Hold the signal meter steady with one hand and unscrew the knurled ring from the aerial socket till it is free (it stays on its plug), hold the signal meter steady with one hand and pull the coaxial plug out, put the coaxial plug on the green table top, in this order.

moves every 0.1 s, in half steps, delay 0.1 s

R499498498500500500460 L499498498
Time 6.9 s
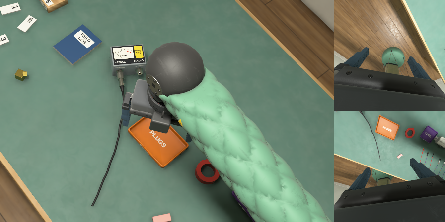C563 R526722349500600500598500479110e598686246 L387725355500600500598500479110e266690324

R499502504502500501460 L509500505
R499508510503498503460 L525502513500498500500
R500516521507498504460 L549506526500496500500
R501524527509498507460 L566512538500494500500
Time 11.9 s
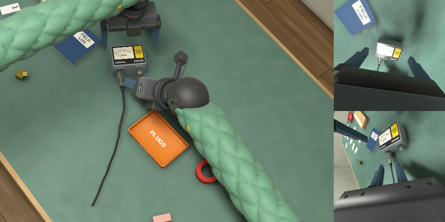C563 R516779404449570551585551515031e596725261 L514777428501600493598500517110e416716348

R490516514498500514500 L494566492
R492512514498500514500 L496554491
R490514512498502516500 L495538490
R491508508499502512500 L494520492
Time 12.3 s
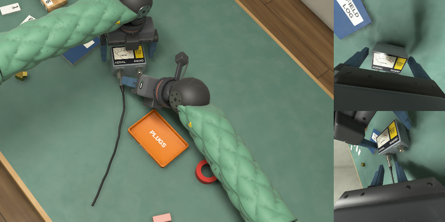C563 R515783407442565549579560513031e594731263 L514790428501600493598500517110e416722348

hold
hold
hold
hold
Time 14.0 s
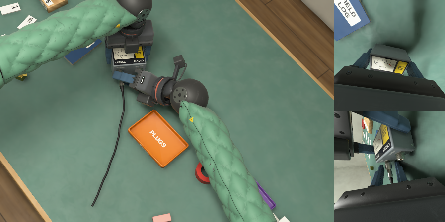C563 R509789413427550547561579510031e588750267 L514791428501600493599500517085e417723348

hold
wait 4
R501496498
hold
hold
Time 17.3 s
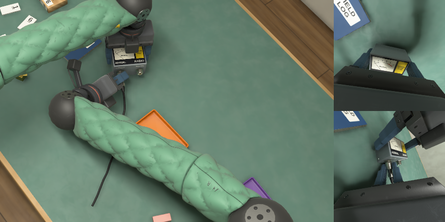C563 R511789414554548569558419510017e569715298 L514791428501600493598500518085e417723347

R498502499491500547500
R497502497489500568500
R495498496487500582500
R490498497486500585500
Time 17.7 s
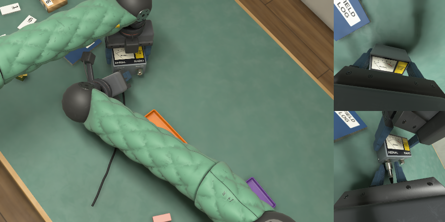C563 R511790414537566565580442513028e576717291 L514791428501600493599500517085e417723348

R490498497485500589500
R490496497487498588500
R492494500488500586500
R492494500489500582500
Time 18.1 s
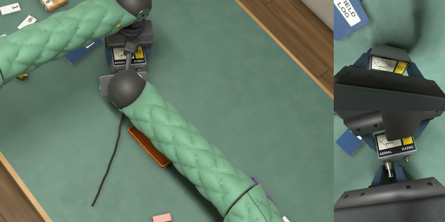C563 R510791413483581556598510516028e587727276 L514791428501600493599500517085e417723348

R492492500490500580500
R494492498490500580500
R496492499490500570500
R496492499492500558500
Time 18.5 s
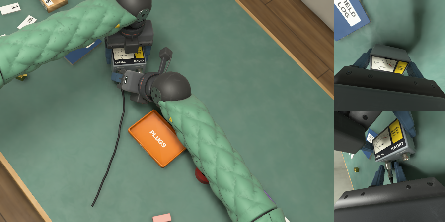C563 R509790413445567550581558513028e589739270 L514791428501600493599500517085e417723348

R494492498495500540500
hold
hold
hold
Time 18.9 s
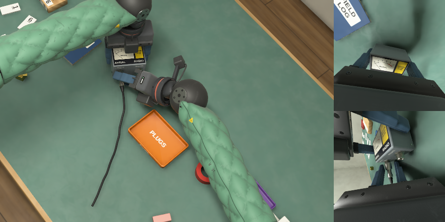C563 R509790413428550547561579510028e589750267 L514791428501600493599500517085e417723348

R498496499
hold
hold
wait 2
R496498499503500490472
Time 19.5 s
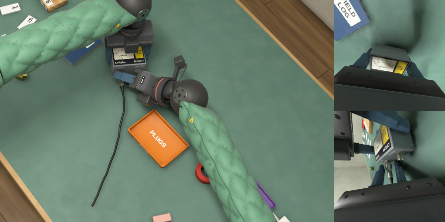C563 R509789413428550547561579510028e588750267 L514791428501600493599500517085e417723348

R496498499505500476500
R498498499507500452500
R500500500511500432500
R501502498511500424500
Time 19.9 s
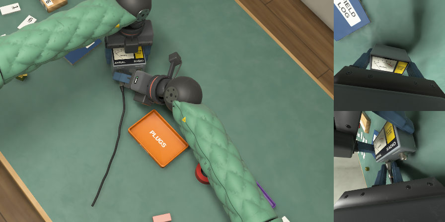C563 R508790413442565550579560513017e589737270 L514791428501600493599500517085e417724347

R502502499512500422500e481422545
R502502499512498420500
R502500499511498416500
R502500499512500414500
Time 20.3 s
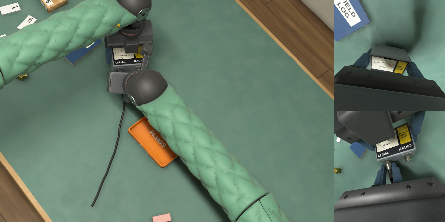C563 R509790414480580557598512516017e587724277 L514791428501600493599500516085e417724347

R502498501513498416500
R502498501513498418500
R502496501511500418500
R500496500510500430500
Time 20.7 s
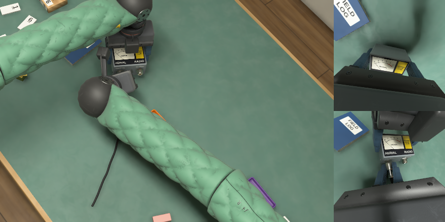C563 R511790414535566566582444513017e574715292 L514791428501600493599500516085e417723348

R500496500507500446500
R501498498503500468500
R499498498
hold
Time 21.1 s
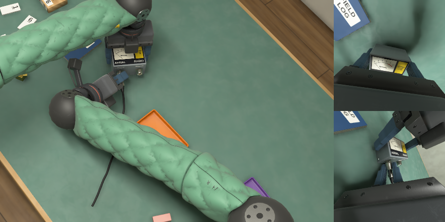C563 R511789414554548569559420510017e569713298 L514791428501600493599500517085e417723348

hold
R498500499499500510511
R496500499495500524500
R496502499491502547500
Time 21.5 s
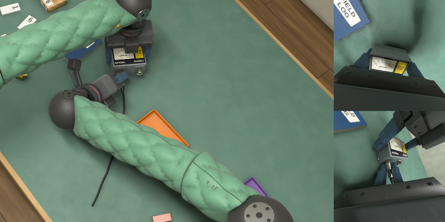C563 R511789414553549569560421510017e569714298 L514791428501600493599500517085e417723348

R496502499489502568500
R497498497488500580500
R495498496487500584500
R492496498487500588500
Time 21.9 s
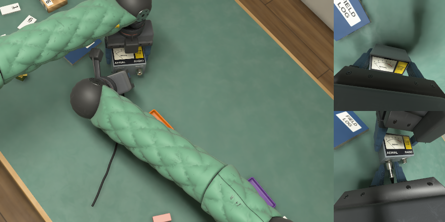C563 R510791414526573563588455515028e578717288 L514791428501600493599500517085e417723348

R490496497487498588500
R492494498487498584500
R494494500488500580500
R494494500489500582500
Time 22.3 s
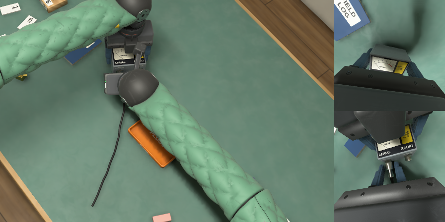C563 R509791413477580555597517516028e587725276 L514791428501600493599500517085e417723348

R494492498490500580500
R499492498490500570500
R496494499492500558500
R496494499495500538500
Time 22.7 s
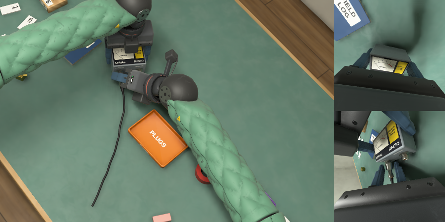C563 R508790413437560548573567512028e589742269 L514791428501600493599500517085e417723348

hold
hold
hold
hold
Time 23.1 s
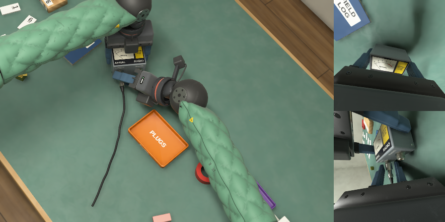C563 R508790413427550547561579510028e589749267 L514791428501600493599500517085e417723348

hold
hold
hold
R494496498
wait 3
R502496499503500490472
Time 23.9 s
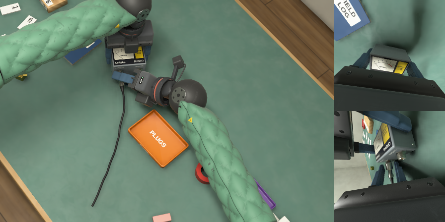C563 R508790413427550547561579510028e588750267 L514791428501600493599500517085e417723348

R504498499505500474500
R501498498507500452500
R502502499508500434500
R502502499511500424500
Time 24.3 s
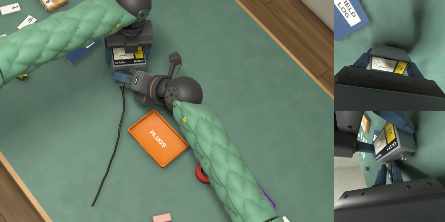C563 R509790413442564550579560513017e589736270 L513791428501600493599500517085e417724347

R502502499512500420500
R502502499513500418500
R504502499513498416500
R504502499512498414500
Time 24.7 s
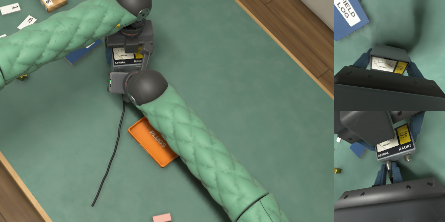C563 R510790413487580558599504516017e585721279 L514791428501600493599500516085e418724347

R504500499511500416500
R504500499511500418500
R504498501511500418500
R502498501510500428500
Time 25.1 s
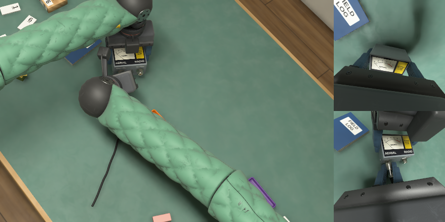C563 R511790413535567566582444513017e575715292 L514791428501600493599500517085e417724347

R500498500508500444500
R501498498503500468500
L493498494
R501500498499502498500
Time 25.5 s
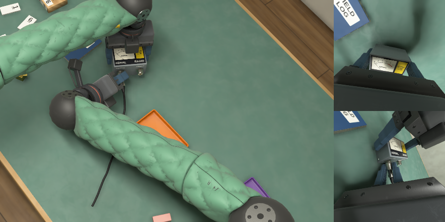C563 R511789414554548569558419510017e569713298 L514791428501600493598500517085e417723347

hold
hold
R500500500497500512511 L491498493
R498502499495500526500
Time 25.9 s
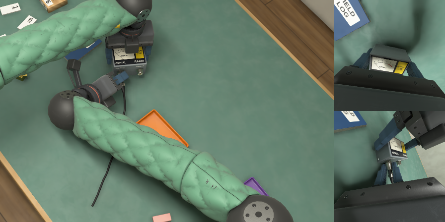C563 R511789414555547569558419510017e568713299 L514791428501600493599500517085e417723347

R498502499493502548500 L493498494
R498502499490502566500
R497500497488500578500
R493500496486500585500
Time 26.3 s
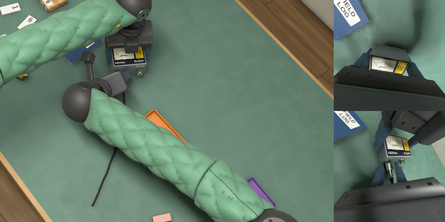C563 R511790414532569565585449514028e578717288 L514791428501600493599500517085e417723348

R492498498485498587500
R490496497486498585500
R492494498487500584500 L493498494
R492494498489500584500
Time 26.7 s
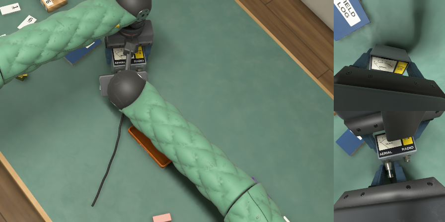C563 R510791413489581557599501517028e585723279 L514791428501600493599500517085e417723348

R494494498489500582500
R494492498488500578500
R496492499490500570500
R496492499494500559500
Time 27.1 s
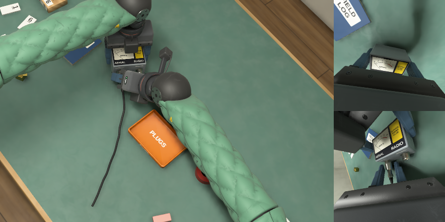C563 R509790413445567549581558513028e589737270 L514791428501600493599500517085e416723348

R496494499495500538500
R496496499499500518500
hold
hold
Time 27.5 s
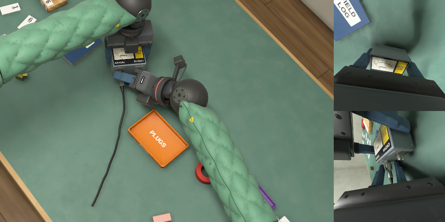C563 R509789413428550547561579510028e589749267 L514791428501600493599500517085e416723348

R496496499501500498472
R498496499501500488500 L496498493
R499494498505500476500
R501498498507500454500
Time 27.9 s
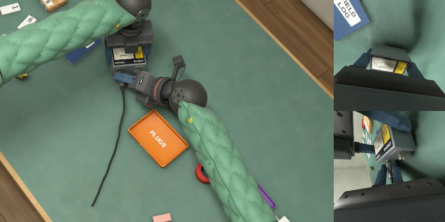C563 R508789413429552548563577511017e589748267 L513791428501600493598500517085e416723348

R501500498510500434500 L495498495
R501502498512500422500
R502502499512500422500
R502502499512498420500
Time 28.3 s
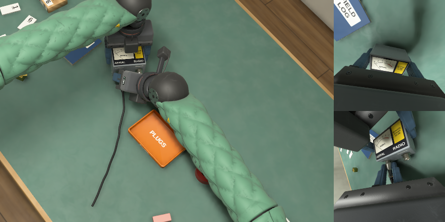C563 R509790413458574553590541515017e589731272 L513791428501600492599500517085e417724347

R502500499511498418500
R502500499512500414500
R504500499513500412500
R504498499512500414500
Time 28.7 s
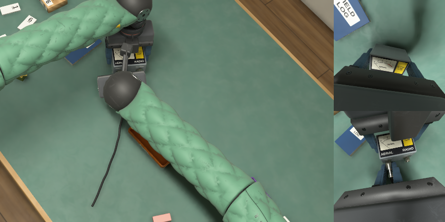C563 R510790413506579561597481516017e583719282 L514791428501600493599500516085e418724347

R502498499511500418500
R502496501508500429500
R500496500506500443500
R501498498503500468500 L493498494
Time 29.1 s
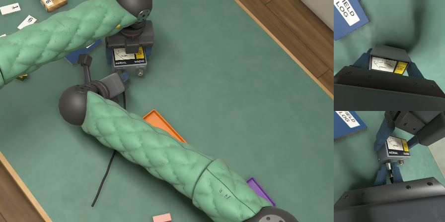C563 R511789413550553568565425511017e570713297 L514791428501600493599500517085e417723348

R501498498
hold
hold
R499500498497502510511
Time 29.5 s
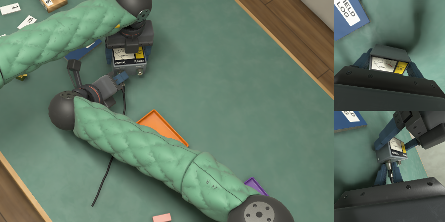C563 R511789413554548569558419510017e568713298 L514791428501600493598500517085e417723348

R498500499495502524500 L493498494
R499502498491502547500
R497502497489500568500
R495498496488500580500
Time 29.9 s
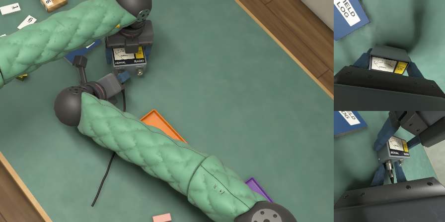C563 R511790413545559567572432512028e573714294 L514791428501600493599500517085e417723347

R492498498487500584500
R490498499485500587500
R490498497485498587500
R492494498488498586500
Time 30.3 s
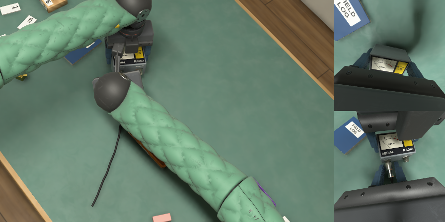C563 R510791413496581558598493516028e585722278 L514791428501600493599500517085e417723348

R492492498489500582500 L493498494
R492492498488500580500
R494492500487500582500
R496492499490500570500
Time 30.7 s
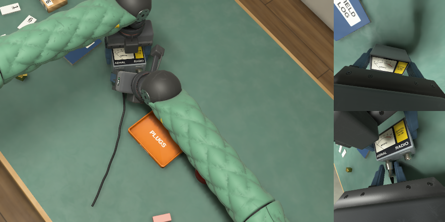C563 R509790413454573551588545514028e589732272 L514791428501600493599500517085e416723348

R496492499494500559500
R496492499497500539500
R496496499499500516500
R496494499 L495498495
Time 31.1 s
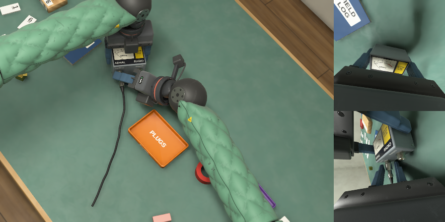C563 R509790413428551547562578510028e589748267 L514791428501600493599500517085e416723348

hold
R497496497500500500472
R498498499502500492500
R498500499503500482500
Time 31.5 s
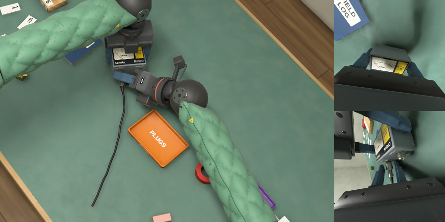C563 R508789413427550547561579510025e589749267 L514791428501600493599500517085e417723348

R498500499505500460500
R498502499509500438500
R500504500513500427500
R501504498512500420500
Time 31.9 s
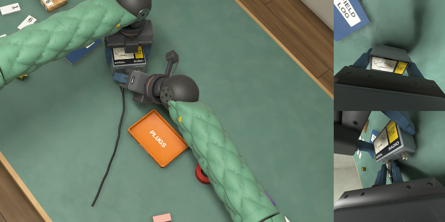C563 R509790413449569551584552514017e589732271 L513791428501600493599500517085e417724347

R502504499510498420500
R502504499511498416500
R502504499511498416500
R502502499511498416500
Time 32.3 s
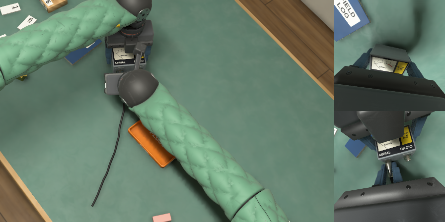C563 R510790413497580560598493516017e583719281 L514791428501600493599500516085e418724347

R502502499511498416500
R502500501511500418500
R500500500508500427500
R500500500507500440500
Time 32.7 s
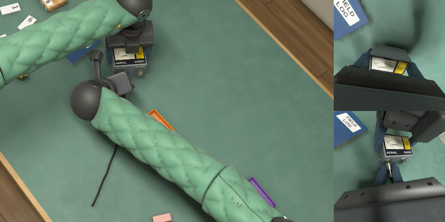C563 R511789413537565566580441512017e575715291 L514791428501600493599500517085e417724347

R500500500505500460500
R500500500501500484500 L493498494
hold
R499502498498500499500
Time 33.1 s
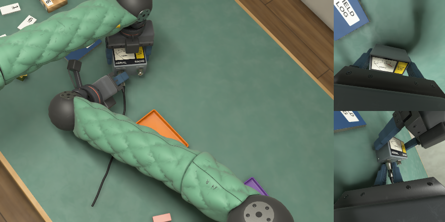C563 R511789413555547569558419509017e568713298 L514791428501600493599500517085e418724347

R498502499
R498502499498500506511 L491498495
R496502499496500515500
R496504499492500535500
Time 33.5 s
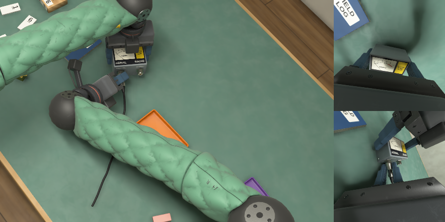C563 R511789413553549569560421510023e569713298 L514791428501600493599500517085e418724347

R496500499490500557500
R495498496489500574500 L493498494
R495498496487500584500
R492498498485500587500
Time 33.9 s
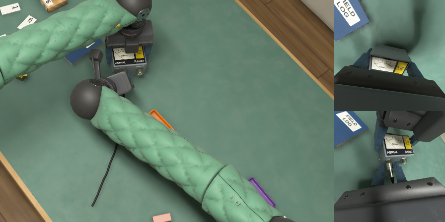C563 R510791413520575562592463515028e580717286 L514791428501600493598500517085e417724347

R492496500486500585500
R492496498488498586500 L493498496
R494494498489498584500
R494492498488500580500
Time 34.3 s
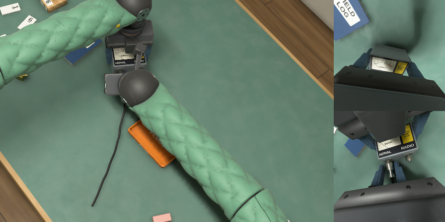C563 R509791413471579554596524516028e588726275 L514791428501600493599500517085e417724347

R492492498488500580500
R496492499489500576500
R498494499492500566500 L493498494
R496494499495500548500
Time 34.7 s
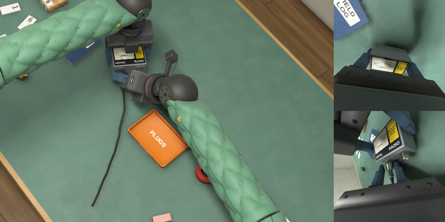C563 R509790413437561548573567511028e590739269 L514791428501600493599500517085e417724347

R494496498497500526500
hold
hold
R499498498
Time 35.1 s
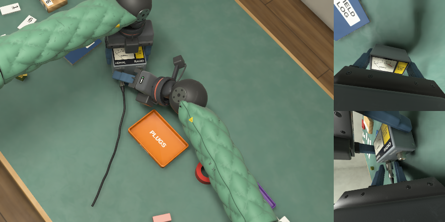C563 R508789413428550547561579510028e589749267 L514791428501600493599500517085e417723348

hold
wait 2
R499498498
hold
hold
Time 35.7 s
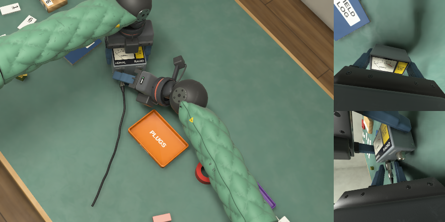C563 R509790413428550547561579510028e589749267 L514791428501600493599500517085e417724348

R497494497503500490472
R497494497505500476500
R498496499507500452500
R500498500511500432500
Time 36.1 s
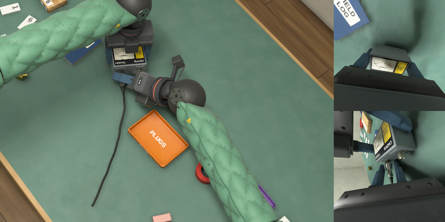C563 R508790413432555548567574511018e589746267 L514791428501600493598500517085e417724348

R502500499511500424500
R502500499512500422500
R502500499512500420500
R504500499513498416500
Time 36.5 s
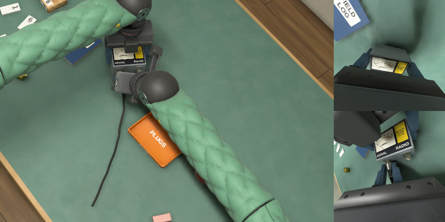C563 R509790413474579555597520516017e587723276 L514791428501600492599500516085e417724347

R504500499514498415500
R504498499512500414500
R502498501511500416500
R502496501511500418500
